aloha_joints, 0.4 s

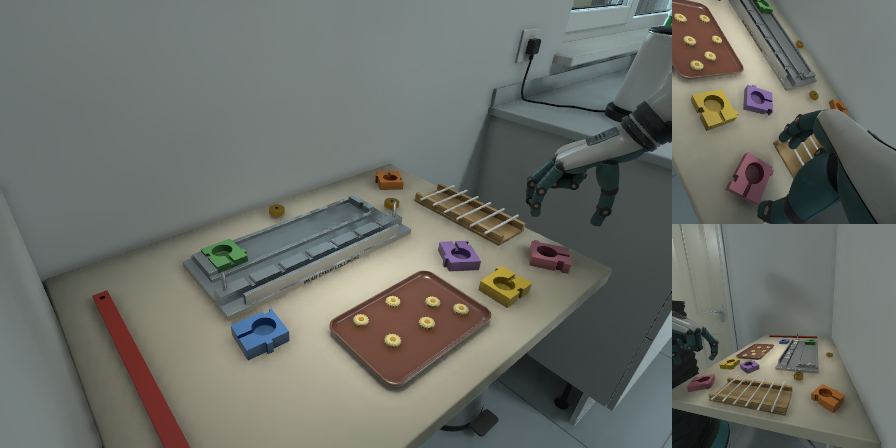R joints -13 37 123 29 -67 12, 390 -328 94, 1 0 -100, 99 14 1, 72, tips 15 3 125, 24 90 125, 6 90 125, -10 40 66, -21 39 59. Torso joints 426. Base. Camera 433 356 425, 40 -75 -53, -88 -48 2
[-0.224, 0.645, 2.146, 0.511, -1.169, 0.212, 0.75, 0.015, 0.003, 0.125, 0.024, 0.090, 0.125, 0.006, 0.090, 0.125, -0.010, 0.040, 0.066, -0.021, 0.039, 0.059, 0.426, 0.000, 0.000, 0.000]

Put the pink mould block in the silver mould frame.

[-0.209, 0.542, 2.061, 0.465, -1.133, 0.117, 0.75, 0.015, 0.003, 0.125, 0.024, 0.090, 0.125, 0.006, 0.091, 0.125, -0.010, 0.040, 0.066, -0.021, 0.039, 0.059, 0.426, 0.000, 0.000, 0.000]
